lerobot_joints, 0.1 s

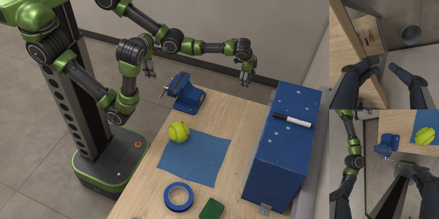R joints 1 44 126 -86 111 -17, 459 -55 1280, 1 50 -87, 19 -85 -49, 124, tips 0 -71 145, 12 69 146, -12 69 146. L joints 7 50 51 -25 -77 -112, 789 329 938, 14 -19 -97, 34 93 -13, 20, tips 0 19 145, 12 -18 146, -12 -18 146. Torso joints 612. Camera 920 -859 2020, -31 58 -75, 90 43 -4
{"right_j1.pos": 1.0, "right_j2.pos": 43.9, "right_j3.pos": 126.0, "right_j4.pos": -86.0, "right_j5.pos": 111.4, "right_j6.pos": -17.2, "right_grip.pos": 98, "right_thumb_x.pos": 0.0, "right_thumb_y.pos": -71.4, "right_thumb_z.pos": 145.4, "right_index_x.pos": 11.5, "right_index_y.pos": 69.3, "right_index_z.pos": 146.4, "right_middle_x.pos": -11.5, "right_middle_y.pos": 69.3, "right_middle_z.pos": 146.4, "left_j1.pos": 7.3, "left_j2.pos": 49.7, "left_j3.pos": 50.8, "left_j4.pos": -25.1, "left_j5.pos": -76.9, "left_j6.pos": -111.7, "left_grip.pos": 16, "left_thumb_x.pos": 0.0, "left_thumb_y.pos": 18.8, "left_thumb_z.pos": 145.4, "left_index_x.pos": 11.5, "left_index_y.pos": -17.9, "left_index_z.pos": 146.3, "left_middle_x.pos": -11.5, "left_middle_y.pos": -17.9, "left_middle_z.pos": 146.3, "t1.pos": 612.4}

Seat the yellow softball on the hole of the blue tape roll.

{"right_j1.pos": 0.2, "right_j2.pos": 40.2, "right_j3.pos": 123.8, "right_j4.pos": -98.1, "right_j5.pos": 110.9, "right_j6.pos": -20.3, "right_grip.pos": 98, "right_thumb_x.pos": 0.0, "right_thumb_y.pos": -71.2, "right_thumb_z.pos": 145.0, "right_index_x.pos": 11.5, "right_index_y.pos": 69.9, "right_index_z.pos": 146.1, "right_middle_x.pos": -11.5, "right_middle_y.pos": 69.9, "right_middle_z.pos": 146.1, "left_j1.pos": 4.1, "left_j2.pos": 49.2, "left_j3.pos": 54.5, "left_j4.pos": -23.9, "left_j5.pos": -76.7, "left_j6.pos": -122.7, "left_grip.pos": 16, "left_thumb_x.pos": 0.0, "left_thumb_y.pos": 19.1, "left_thumb_z.pos": 145.5, "left_index_x.pos": 11.5, "left_index_y.pos": -18.3, "left_index_z.pos": 146.4, "left_middle_x.pos": -11.5, "left_middle_y.pos": -18.3, "left_middle_z.pos": 146.4, "t1.pos": 612.4}
